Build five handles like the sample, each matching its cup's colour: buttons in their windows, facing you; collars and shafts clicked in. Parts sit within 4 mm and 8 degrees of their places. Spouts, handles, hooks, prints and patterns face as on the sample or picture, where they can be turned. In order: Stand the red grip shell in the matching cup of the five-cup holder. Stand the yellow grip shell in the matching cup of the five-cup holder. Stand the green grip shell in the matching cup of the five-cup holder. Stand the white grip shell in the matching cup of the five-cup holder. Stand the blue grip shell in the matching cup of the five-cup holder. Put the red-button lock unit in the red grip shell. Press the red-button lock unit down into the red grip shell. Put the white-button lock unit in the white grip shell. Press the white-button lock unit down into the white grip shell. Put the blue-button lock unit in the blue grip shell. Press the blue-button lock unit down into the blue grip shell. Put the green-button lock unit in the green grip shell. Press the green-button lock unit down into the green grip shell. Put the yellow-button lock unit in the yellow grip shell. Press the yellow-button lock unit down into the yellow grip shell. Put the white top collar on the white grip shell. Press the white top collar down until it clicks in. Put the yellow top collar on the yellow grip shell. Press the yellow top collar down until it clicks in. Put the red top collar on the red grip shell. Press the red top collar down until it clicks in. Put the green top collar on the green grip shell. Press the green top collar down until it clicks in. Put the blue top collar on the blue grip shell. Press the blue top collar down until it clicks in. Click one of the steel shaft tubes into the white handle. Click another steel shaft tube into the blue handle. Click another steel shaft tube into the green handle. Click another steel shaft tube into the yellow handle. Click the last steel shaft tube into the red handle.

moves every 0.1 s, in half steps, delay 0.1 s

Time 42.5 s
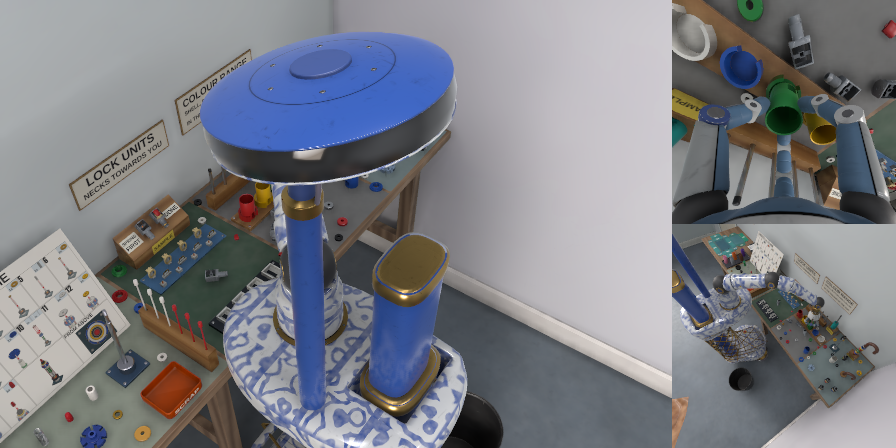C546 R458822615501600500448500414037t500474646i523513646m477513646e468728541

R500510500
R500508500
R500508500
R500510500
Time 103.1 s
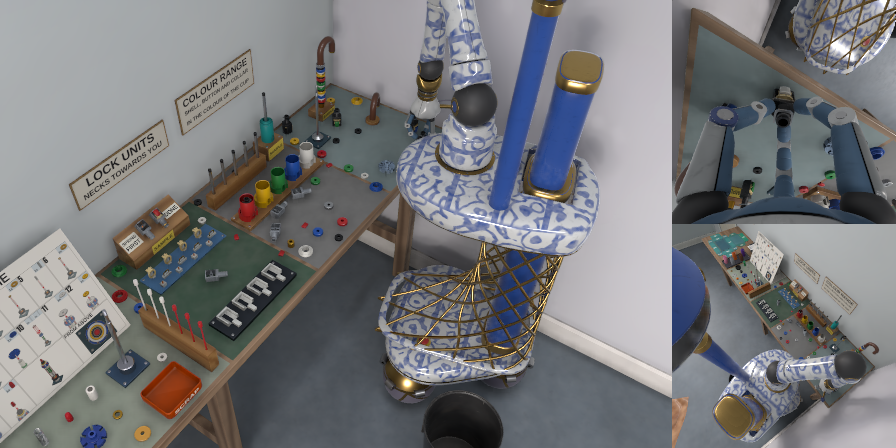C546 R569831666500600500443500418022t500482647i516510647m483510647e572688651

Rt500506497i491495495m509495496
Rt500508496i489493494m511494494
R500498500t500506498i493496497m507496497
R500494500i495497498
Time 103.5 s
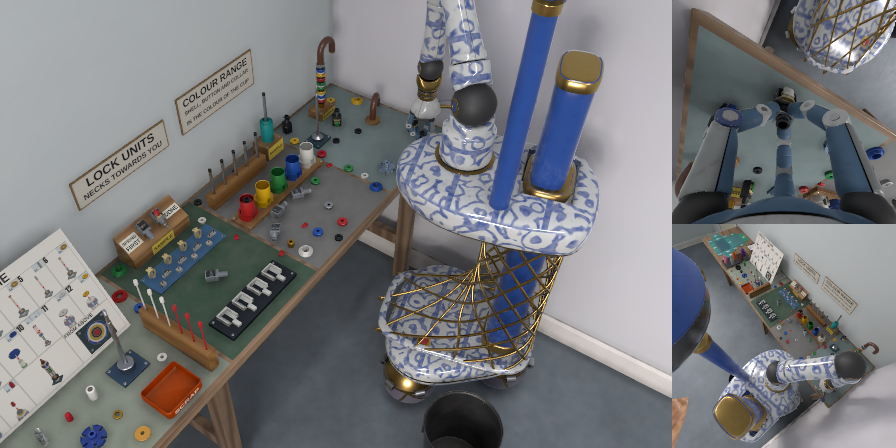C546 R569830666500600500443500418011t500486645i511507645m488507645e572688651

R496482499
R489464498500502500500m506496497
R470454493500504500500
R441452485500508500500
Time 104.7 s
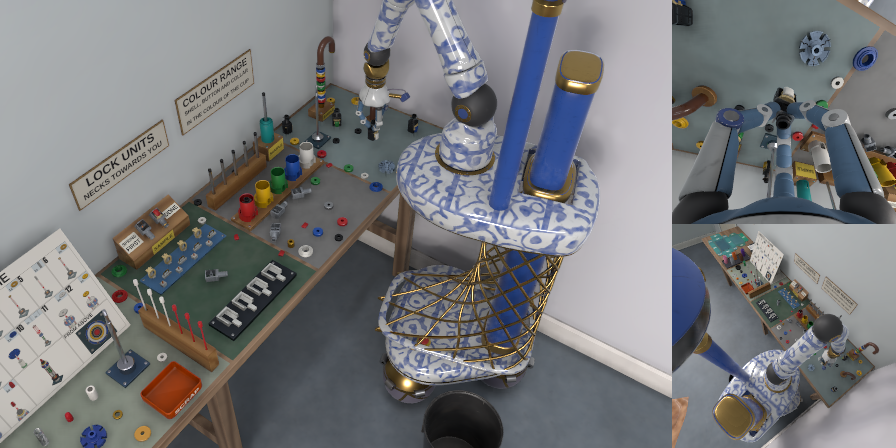C546 R524812656501600500430501429011t500486646i511507645m488507646e548679623

R398486477499512502500
R396486478500510502500
R397484475500510502500
R397486475500512502500e454522470
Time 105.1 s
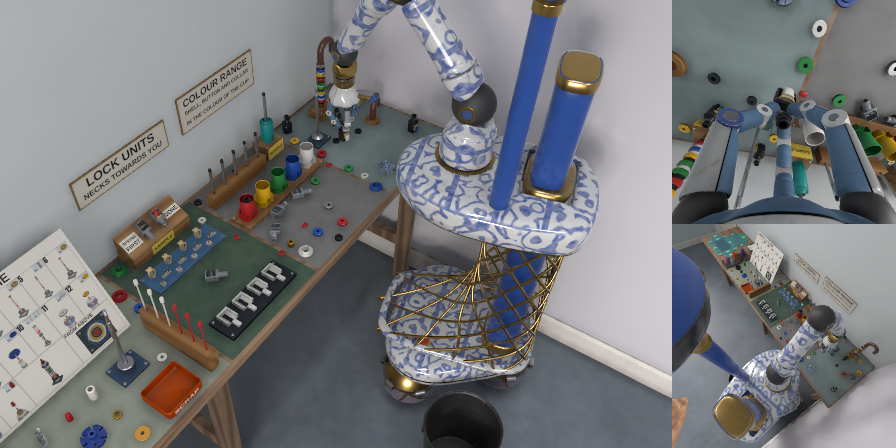C546 R501809651500600500424500435011t500486646i511507645m488507646e538683617

R404488478500512500500e454526472
R411492480500510500500e460528479
R426496485500508502500e468526487
R446500488e475522492
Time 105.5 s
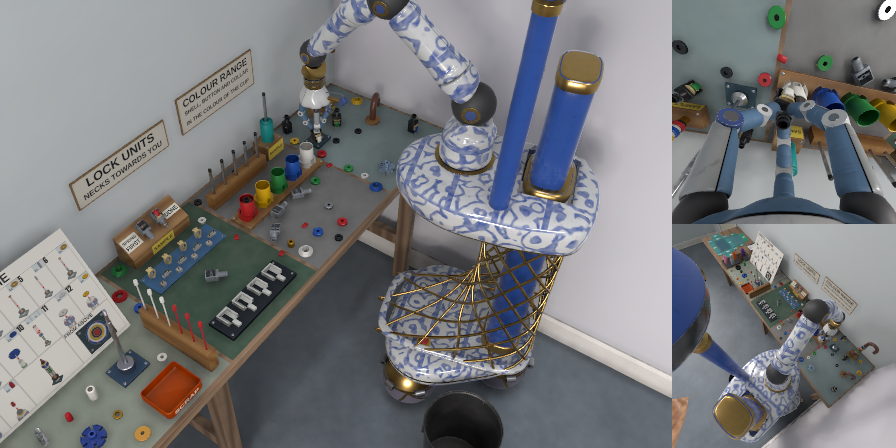C546 R482807647501600500419501442011t500486646i511507645m488507646e529689612

R465504492499502502500
R485506495
R496504499500502502500
hold
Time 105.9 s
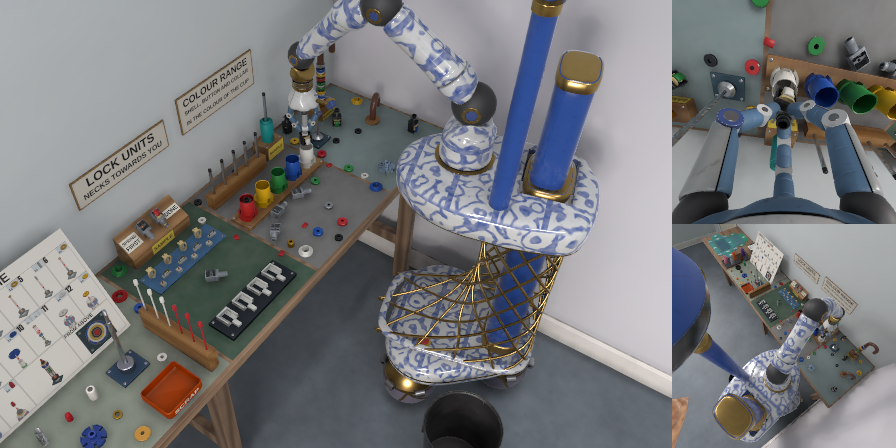C546 R477808646500600500418500442011t500486646i511507645m488507646e527691611

hold
Rt500508496i493495496
hold
hold
R503502497504480501500
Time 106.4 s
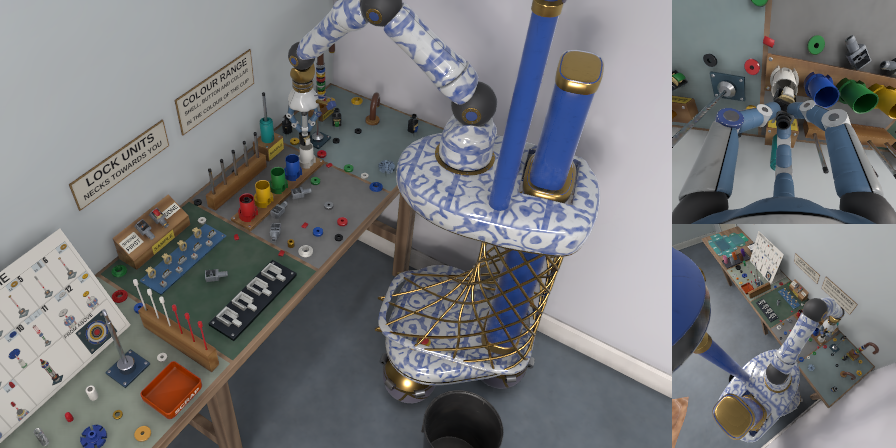C546 R477808646500600500418500443011t500487645i511507645m488507646e527691611

R507504496507462502500
R507504496507466502500
R504506499504480501500
R501506498502490500500
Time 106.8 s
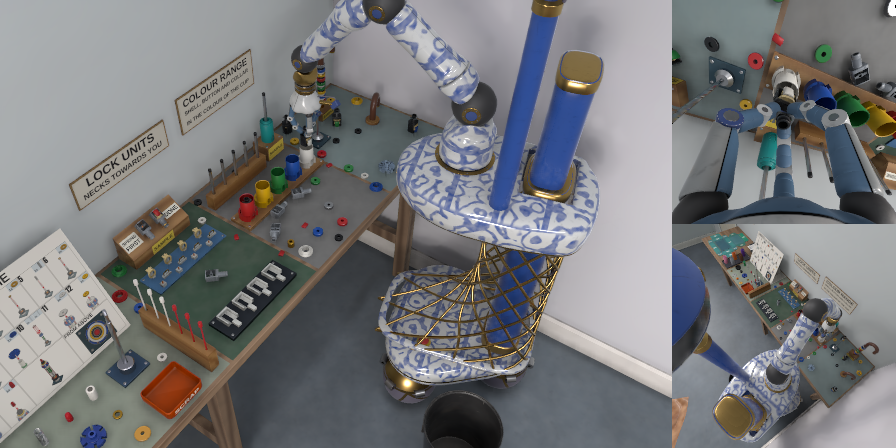C546 R478809645498600504433502426011t500487645i511507645m488507646e528690611

R500504500
hold
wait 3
Ri494494497
hold
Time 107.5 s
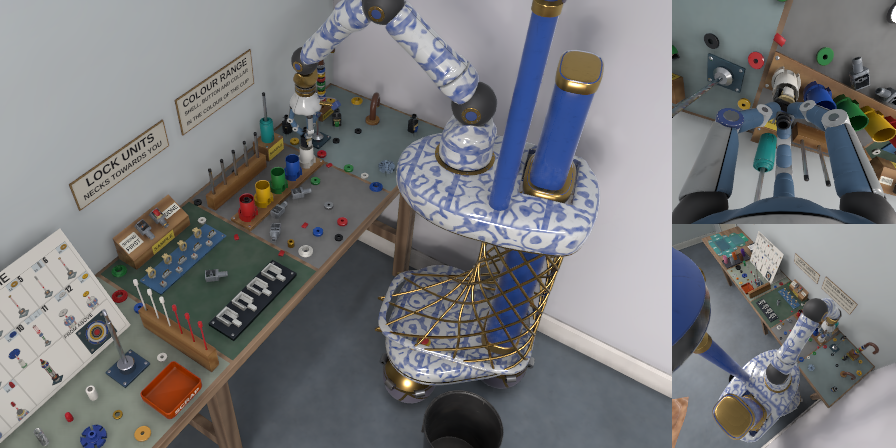C546 R478810645498600504434502425011t500487645i511507645m488507646e528690611

hold
hold
R501502498
R501504498
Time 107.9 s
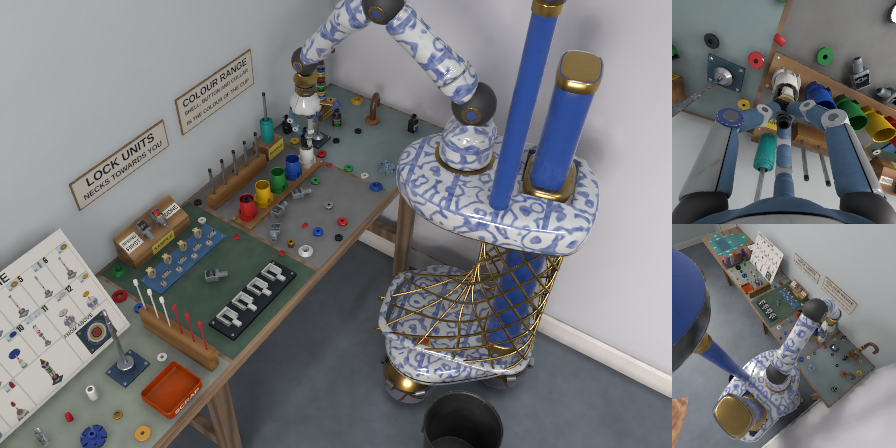C546 R478810645498600504434502425011t500487645i511506646m488507645e528690611

R500506500
R500506500
R500506500
hold
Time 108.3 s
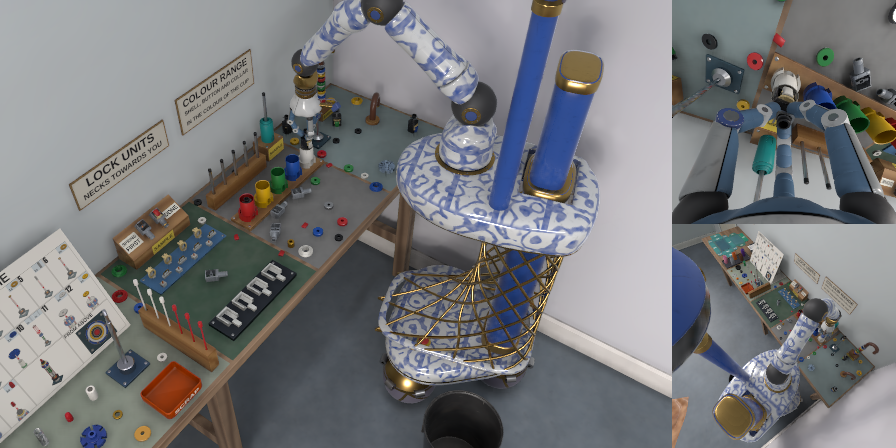C546 R478811645498600504434502425011t500487645i511506646m488507645e527690611

R500500500499500502500
hold
hold
hold
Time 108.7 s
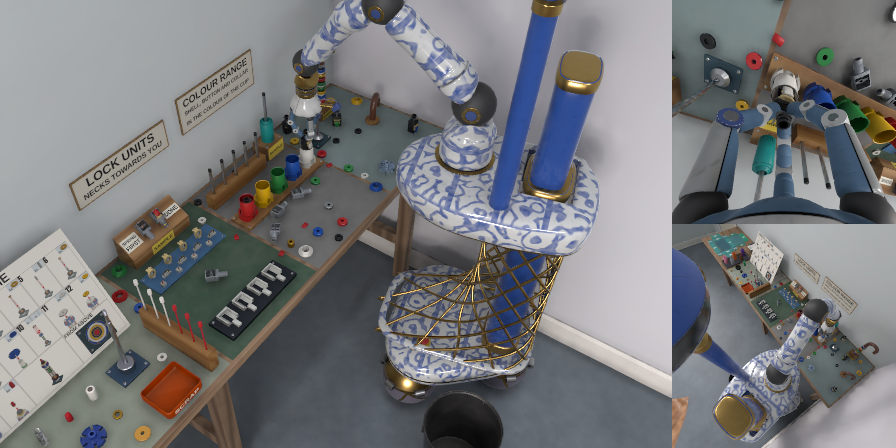C546 R479811645497600504434501425011t500487646i511506646m488507645e528690612

R500510500
R500518500
R500524500i494496497m509493494
R500528500
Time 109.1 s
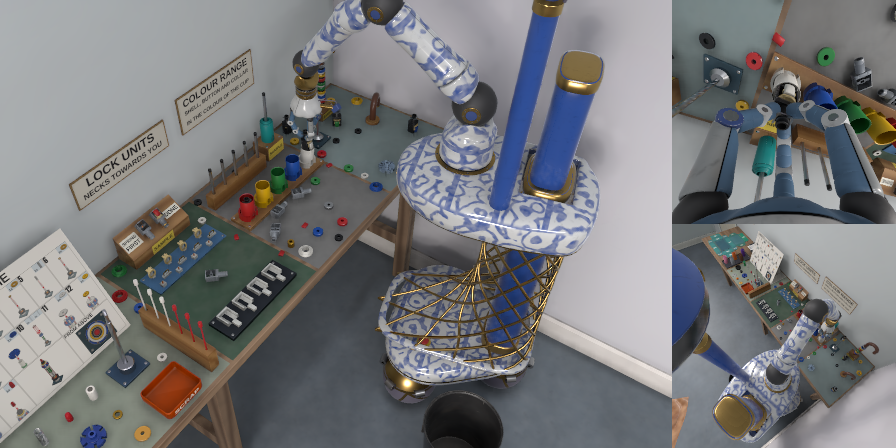C546 R478813645497600504434501425010t500487645i510506644m487507646e527691612

R501532498t500506497i493496497m510495494
R501538496
R503542495
R502546493
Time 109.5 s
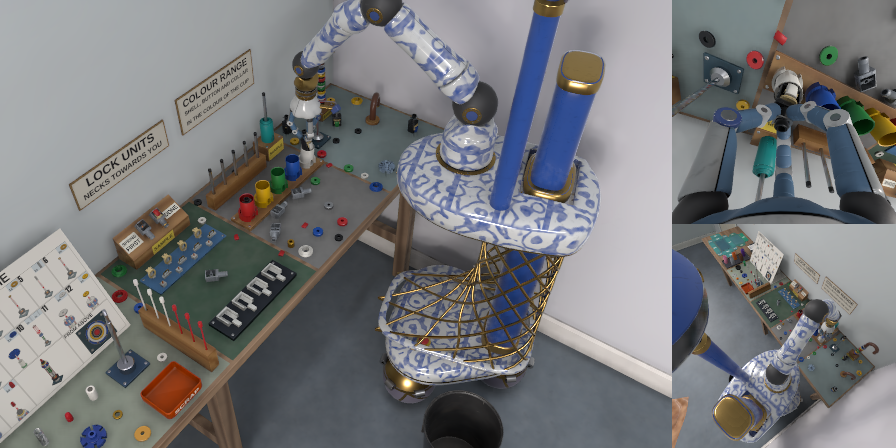C546 R478813646497600505434501425010t500487643i509507642m486507646e526692613

R504546493
R506546492498502499500
hold
hold
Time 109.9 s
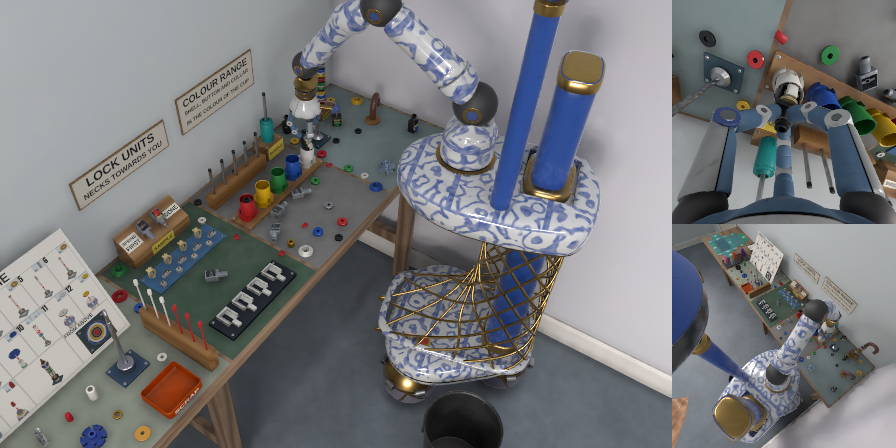C546 R478814646497600505434502425010t500488643i509507641m486507646e526692613

R504524493
R504508491
R503504495
hold
